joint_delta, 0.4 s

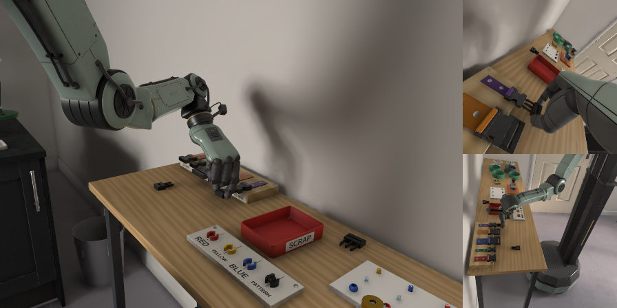R joints -29 24 66 -32 -110 118, 566 140 45, 0 0 -100, -8 -100 0, 14, tips 20 33 149, 20 79 150, 8 54 76, -14 51 67. Torso joints 730. Camera 9 -523 437, 63 71 -33, 76 -65 3

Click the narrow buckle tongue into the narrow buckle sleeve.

R505510483500508499486t502519495i503481494m500500500r500500500
